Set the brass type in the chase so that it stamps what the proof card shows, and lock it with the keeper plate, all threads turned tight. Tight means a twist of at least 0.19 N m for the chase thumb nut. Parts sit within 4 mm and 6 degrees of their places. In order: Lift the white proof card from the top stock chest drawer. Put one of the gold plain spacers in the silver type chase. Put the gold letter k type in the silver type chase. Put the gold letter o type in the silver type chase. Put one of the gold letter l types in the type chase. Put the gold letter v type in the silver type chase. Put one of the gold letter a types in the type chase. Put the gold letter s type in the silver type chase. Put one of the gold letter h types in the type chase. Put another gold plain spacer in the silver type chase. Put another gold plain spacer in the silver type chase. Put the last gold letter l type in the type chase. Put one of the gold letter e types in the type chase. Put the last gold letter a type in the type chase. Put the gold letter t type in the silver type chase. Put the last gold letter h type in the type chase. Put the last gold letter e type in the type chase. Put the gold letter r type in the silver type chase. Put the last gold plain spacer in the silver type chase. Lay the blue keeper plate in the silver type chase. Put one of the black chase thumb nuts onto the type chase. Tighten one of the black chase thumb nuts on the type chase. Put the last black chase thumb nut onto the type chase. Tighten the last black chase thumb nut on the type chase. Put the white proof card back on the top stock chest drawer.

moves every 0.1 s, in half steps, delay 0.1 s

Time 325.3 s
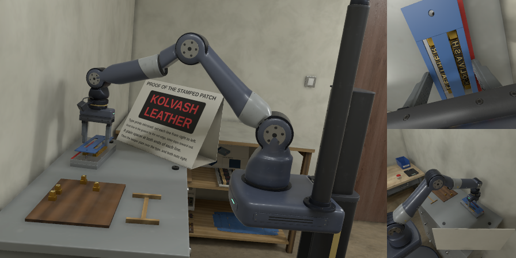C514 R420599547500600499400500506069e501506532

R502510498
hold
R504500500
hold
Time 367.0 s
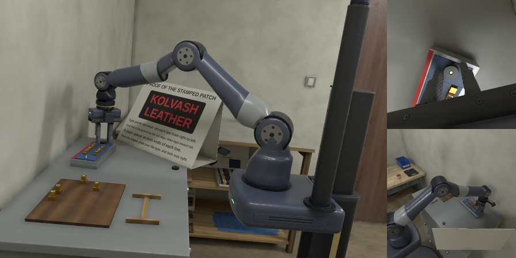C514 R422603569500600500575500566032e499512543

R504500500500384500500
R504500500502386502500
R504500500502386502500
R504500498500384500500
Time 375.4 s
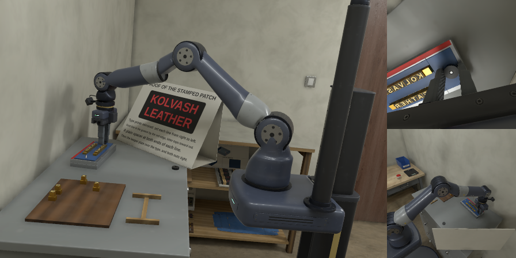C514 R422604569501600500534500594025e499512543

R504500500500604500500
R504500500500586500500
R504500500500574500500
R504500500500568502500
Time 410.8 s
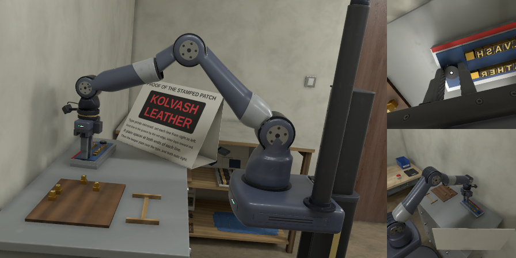C514 R419603525500600500518500598024e499507522

R504502500498616500500
R504502500498618498500
R504502500498618500500
R504502500498618500500
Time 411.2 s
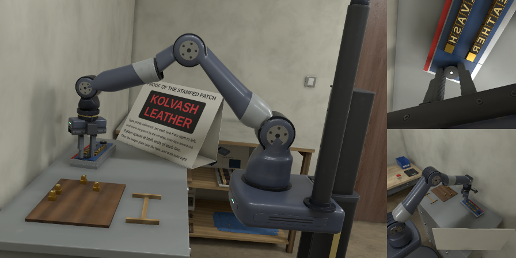C514 R419603525500600500587500549024e499507522

R504502500498616500500
R504502500498616500500
R504502500500616500500
R504502500500616500500
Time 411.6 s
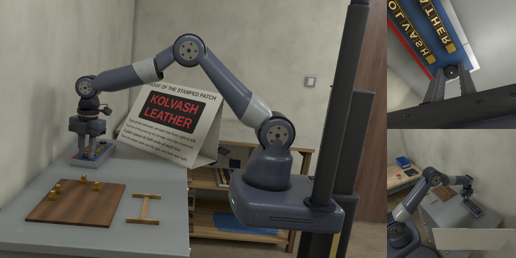C514 R419603525500600500593500463024e499507522

R504502500500614500500
R504502500498598500500
R504502500498574500500
R504502500500542500500
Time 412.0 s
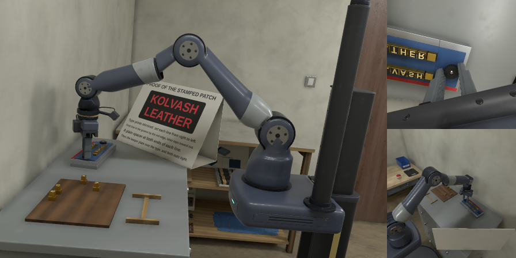C514 R419604525500600500537500407024e499507522

hold
hold
hold
R504502500500500500510
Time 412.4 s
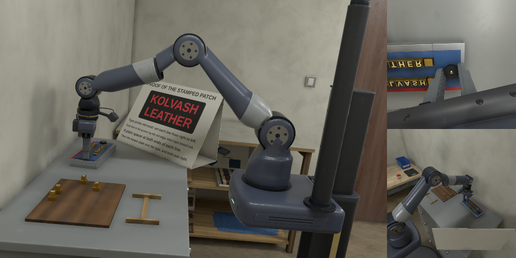C514 R419604525500600500520500402024e499507522

R504502500500500500507
hold
hold
R502500502500480500500
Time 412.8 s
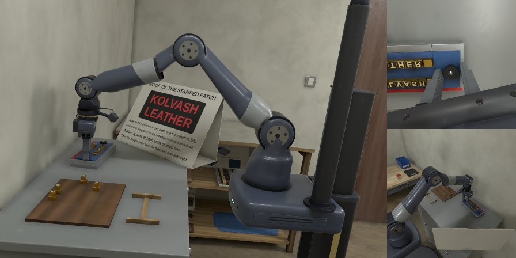C514 R419604525500600500520500402031e499507522

R502500502500448500500
R504500502500420500500
R504500500500398500500
R504500500500388502500
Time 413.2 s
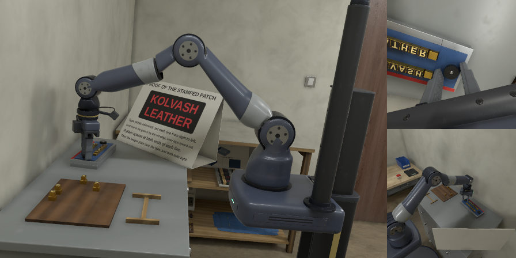C514 R419604525500600500561500421031e498507522

R504500500500386502500
R504500502500382500500
R502500502500384500500
R502502502500384500500
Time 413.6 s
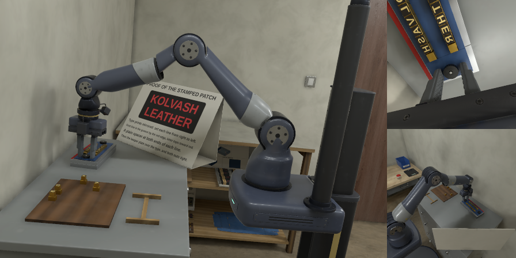C514 R419604525500600500600500496031e499507522

R504500500502384500500
R504500500502384502500
R504500500500384500500
R504502502500386500500
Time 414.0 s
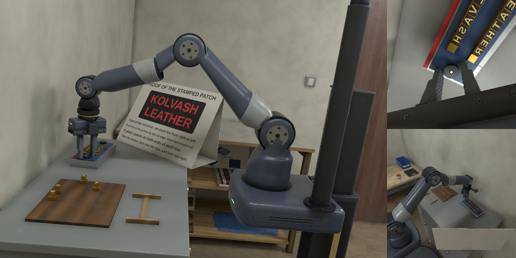C514 R419603525500600500567500574031e499507522

R502502502500384500500
R504500502500382500500
R504500500500386500500
R504500500502394502500
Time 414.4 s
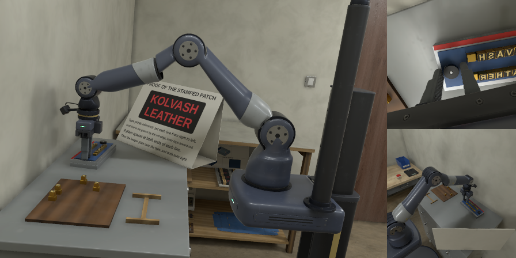C514 R419604525500600500485500599031e499507522

R504502500502404502500
R504502500500432500500
R502500502500470500500
R502500502500494500484
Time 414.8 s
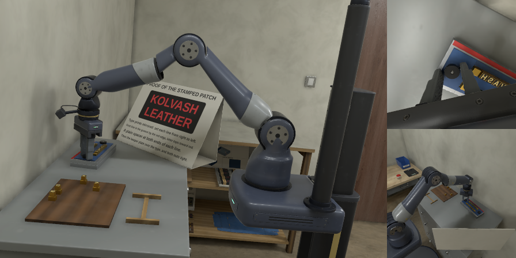C514 R419604525500600500432500573031e499507522

hold
hold
hold
R504500500500516500500
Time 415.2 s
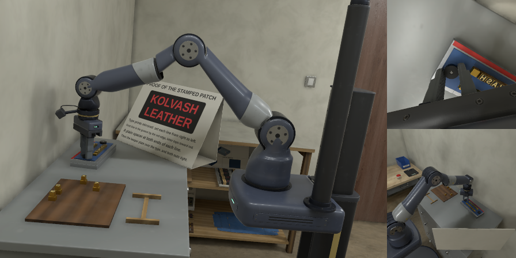C514 R419604525500600500431500573024e499507522

R504502500500542500500
R504502500500572500500
R504502500500598500500
R504502500498610500500
